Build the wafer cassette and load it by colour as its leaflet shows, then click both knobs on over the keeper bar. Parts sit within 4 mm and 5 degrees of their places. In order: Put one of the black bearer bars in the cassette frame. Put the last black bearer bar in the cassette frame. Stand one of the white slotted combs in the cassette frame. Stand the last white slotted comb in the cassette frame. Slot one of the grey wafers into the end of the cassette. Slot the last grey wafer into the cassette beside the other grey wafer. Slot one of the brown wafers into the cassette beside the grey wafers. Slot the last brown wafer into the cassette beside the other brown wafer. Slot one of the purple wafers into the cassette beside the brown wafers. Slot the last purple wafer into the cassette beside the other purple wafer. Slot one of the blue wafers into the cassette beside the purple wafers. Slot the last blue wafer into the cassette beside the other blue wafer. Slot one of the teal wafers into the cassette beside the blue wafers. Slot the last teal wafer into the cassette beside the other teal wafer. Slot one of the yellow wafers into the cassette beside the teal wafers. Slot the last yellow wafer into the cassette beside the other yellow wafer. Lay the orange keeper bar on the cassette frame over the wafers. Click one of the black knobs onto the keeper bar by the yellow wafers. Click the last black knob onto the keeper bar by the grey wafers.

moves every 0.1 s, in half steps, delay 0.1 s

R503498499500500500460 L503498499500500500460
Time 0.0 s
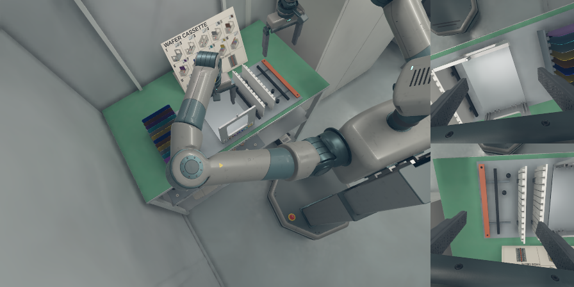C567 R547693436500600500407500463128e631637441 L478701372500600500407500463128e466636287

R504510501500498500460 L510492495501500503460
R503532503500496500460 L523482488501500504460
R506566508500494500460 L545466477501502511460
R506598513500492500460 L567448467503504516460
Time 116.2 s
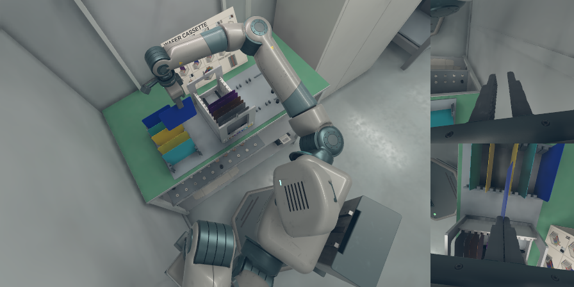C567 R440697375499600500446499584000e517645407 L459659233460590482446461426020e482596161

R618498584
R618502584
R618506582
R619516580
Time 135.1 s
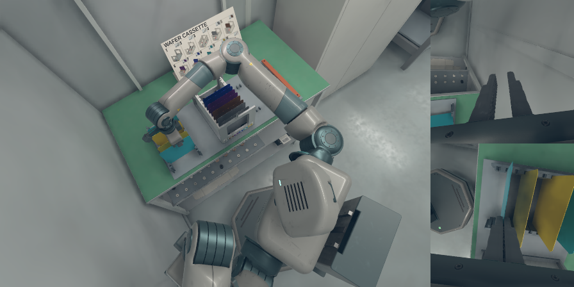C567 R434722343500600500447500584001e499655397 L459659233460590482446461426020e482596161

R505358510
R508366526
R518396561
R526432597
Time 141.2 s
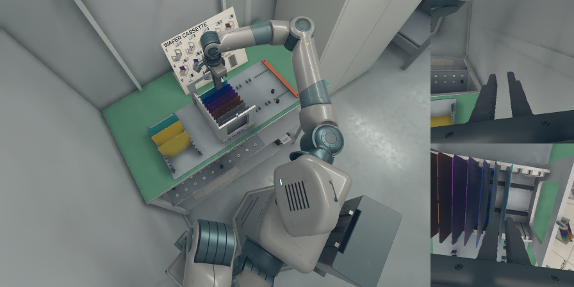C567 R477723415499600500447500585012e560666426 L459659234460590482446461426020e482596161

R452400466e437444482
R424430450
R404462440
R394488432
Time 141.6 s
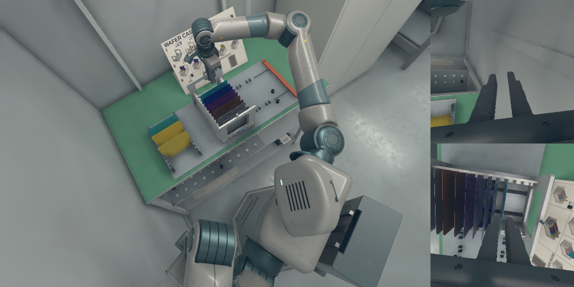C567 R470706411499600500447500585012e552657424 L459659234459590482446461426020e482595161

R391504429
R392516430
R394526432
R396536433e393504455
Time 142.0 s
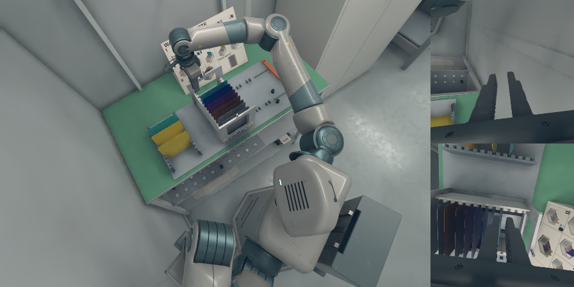C567 R452706400500600500447500585012e533655418 L459659234460590482446461426020e482595161

R396542433
R397544435
R397546435
R397548435
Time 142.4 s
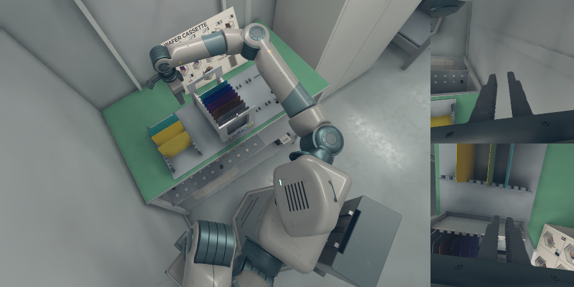C567 R436712390500600500447501585012e515656410 L459659233460590482446461426020e482595161

R402546439
R420538449
R441526462
R467514479
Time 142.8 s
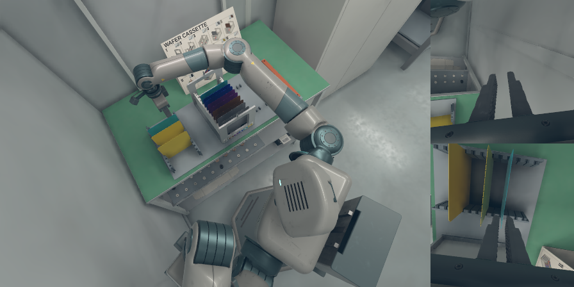C567 R419720379501600499447501585012e499660399 L459659233460590482446461426020e482595161

R486506491
hold
hold
hold
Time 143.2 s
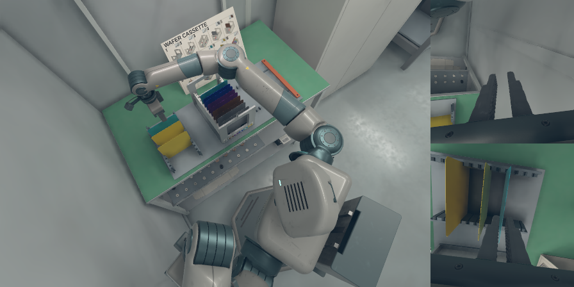C567 R413723375500600500447500585012e495661396 L459659233460590482446461426020e482595161

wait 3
R504498501
hold
R504498501
hold
hold
R504508499
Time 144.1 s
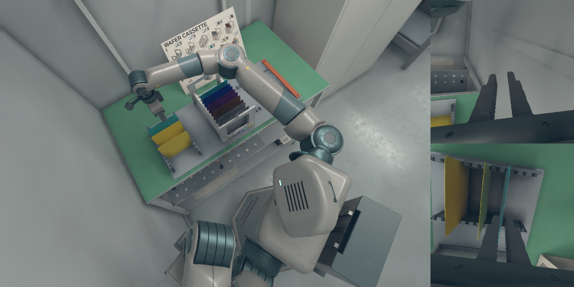C567 R413723375500600500447500584012e496661396 L459659233460590482446461426020e482595161

R504520499
R506536500501500498500
R506546500
R504546499
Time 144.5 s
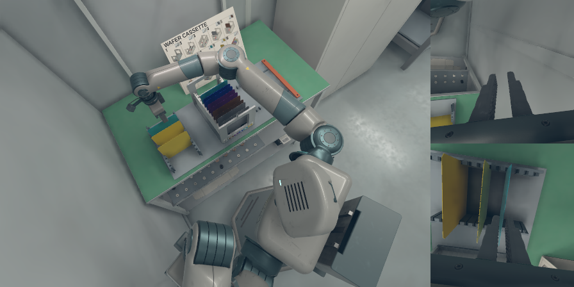C567 R413726375500600500447500585012e496663397 L459659233460590482446461426020e482595161

R504538499
R504522499
hold
R503502499
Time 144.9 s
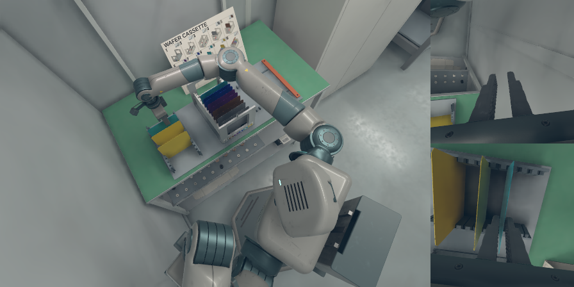C567 R413733375501600500446500584012e495667397 L459659233460590482446461426020e482595161

R503500499500500500488
hold
R503498499
hold
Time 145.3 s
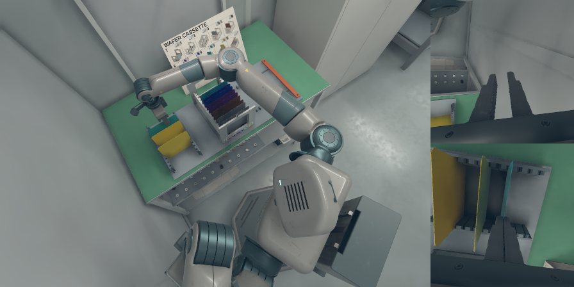C567 R414733375501600500447500585000e495667397 L459659233460590482446461426020e482595161

R503494499
R503478499
R502454501
R502416501
R503386499
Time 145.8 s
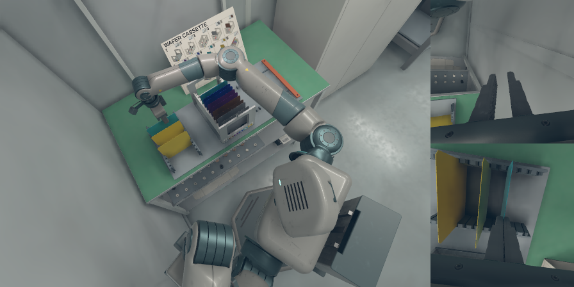C567 R413730375501600500446500584000e495665397 L459659233460590482446461426020e482595161

R504364501
R511360504
R536376524
R564402544e553446525
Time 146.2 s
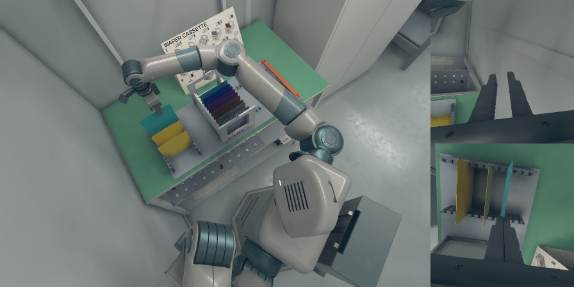C567 R414710375500600500447500584000e496655394 L459659233460590482446461426020e482595161

R592438567
R609468579
R617488586500500500500
R617496586
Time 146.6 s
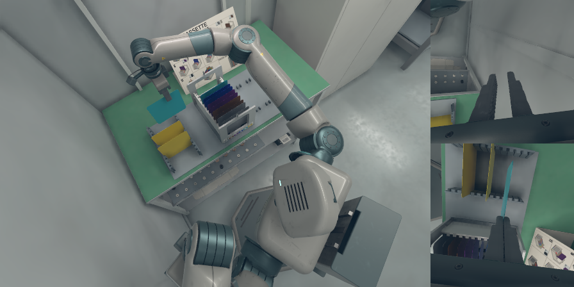C567 R428697387500600500446500584000e507648402 L459659233460590482446461426020e482595161

R617498586
R617498586
R618500584
R618504584e614518545
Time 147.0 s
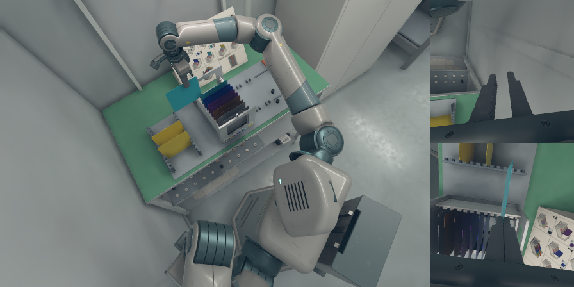C567 R445697400500600500446499584000e527650414 L459659233460590482446461426020e482595161

R619516580e615520539
R615526575
R597530559
R573526542
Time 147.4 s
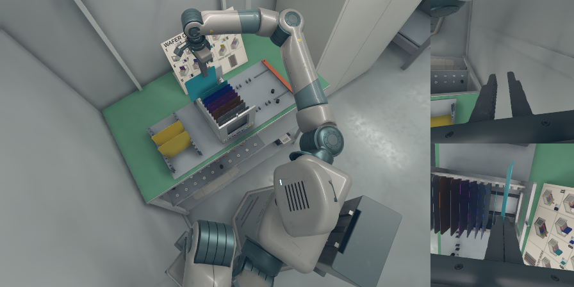C567 R467700416499600500446499584000e547653422 L459659234460590482446461426020e482596161

R543518524
hold
hold
hold
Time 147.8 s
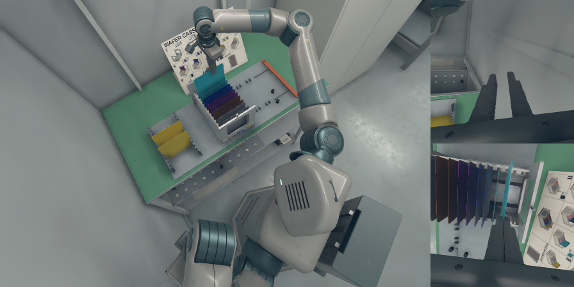C567 R474703420500600500446500584000e556657424 L459659234460590482446461426020e482596161

hold
hold
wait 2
R499496496
hold
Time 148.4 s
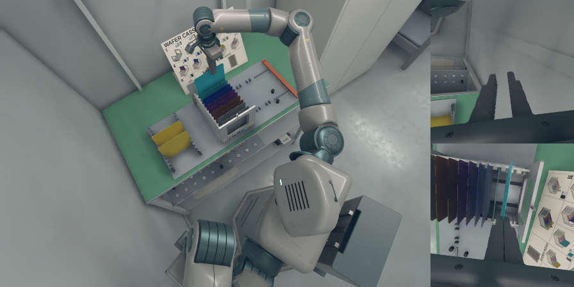C567 R474703420500600500446500584000e556657424 L459659234460590482446461426020e482596161

hold
hold
hold
R503508499
R503522499
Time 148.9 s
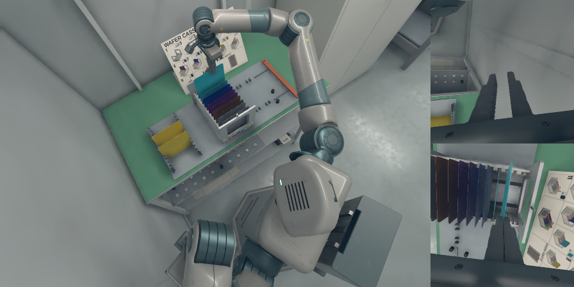C567 R474703420500600500446500584000e556657424 L459659234460590482446461426020e482596161

R503536499
R501548498
R501568496
R503582497
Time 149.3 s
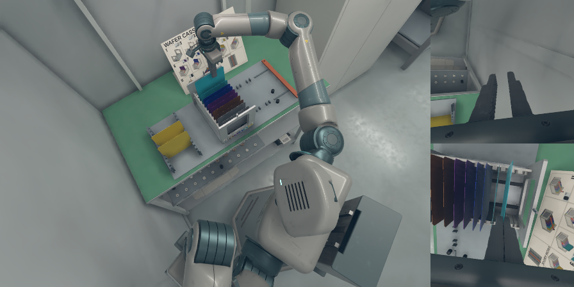C567 R474710420500600500446500584000e556659425 L459659234460590482446461426020e482596161

R503586499
R501580498
R501562498e505520504
R501540496500500500512e501514503
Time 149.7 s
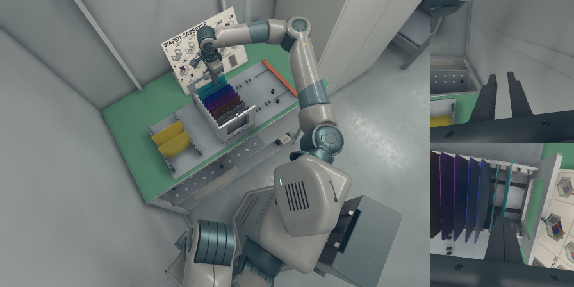C567 R474724420500600500446500584000e557666426 L459659234460590482446461426020e482596161

R501520496e504506501
hold
hold
hold
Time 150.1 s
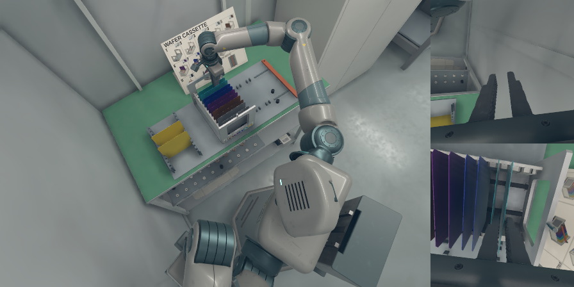C567 R474728420500600500446500584012e558667426 L459659234460590482446461426020e482595161

hold
R503478499
R501456498
R499422496
R494402487
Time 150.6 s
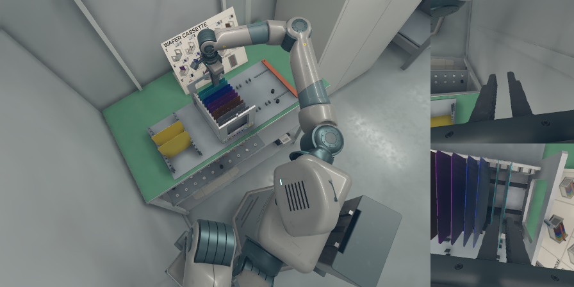C567 R474724420500600500446500584012e558666426 L459659234460590482446461426020e482595161

R475412460
R454440428
R436470404e422472481
R428486393e415472477
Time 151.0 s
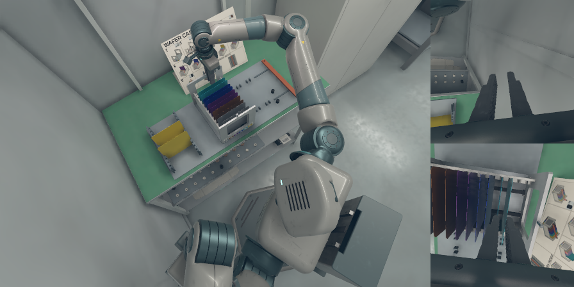C567 R469711413500600500446500584012e553661425 L460659234459590482446461426020e482595161

R424496389
R425502387
R427512388
R429520389
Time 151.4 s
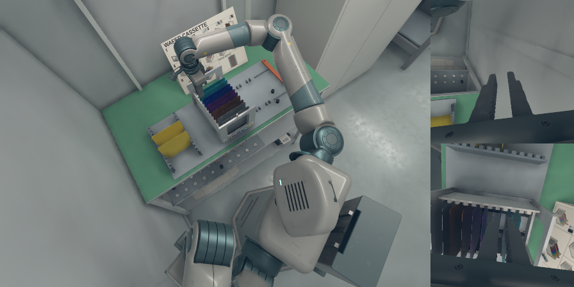C567 R456711394501600501446500584012e538656420 L459659234460590482446461426020e482595161

R428526391
R428528393e407502457
R428530393e405500450
R429532393
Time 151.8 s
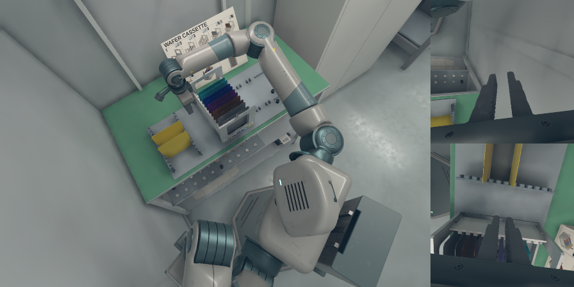C567 R444715376501600501446500584012e522656413 L459659233460590482446461426020e482595161

R429530393
R433528396
R444524415
R458518436
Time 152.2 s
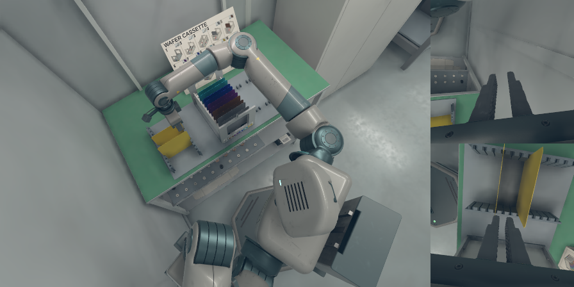C567 R432721358501600501446500584012e506657404 L459659233460590482446461426020e482595161

R476510463
hold
hold
hold
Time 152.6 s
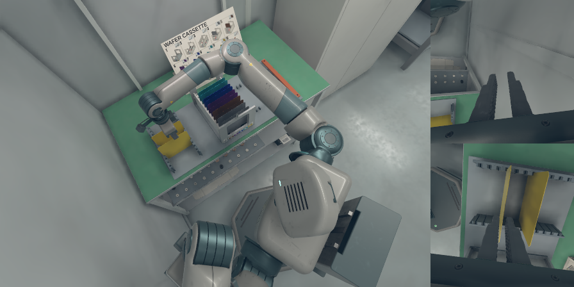C567 R428723352501600501446500584012e499658398 L459659233460590482446461426020e482596161

hold
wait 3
R506498502
hold
hold
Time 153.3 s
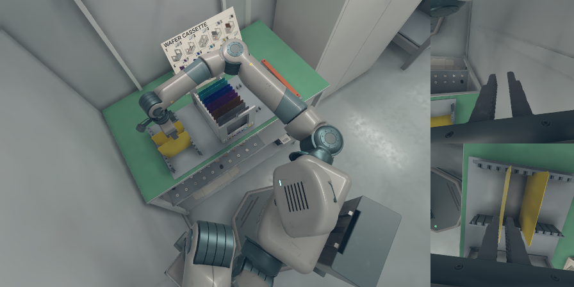C567 R428723352501600500446500584012e499658398 L459659233460590482446461426020e482596161

hold
R502498501
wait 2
R502510501
R502522501499500502500
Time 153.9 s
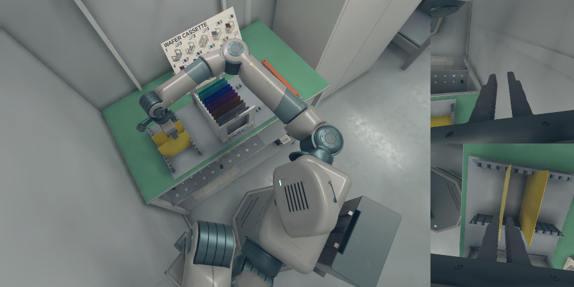C567 R428723352500600500446500584012e499658398 L459659233460590482446461426020e482596161

R503536499
R501544498
R503546499
R503538497
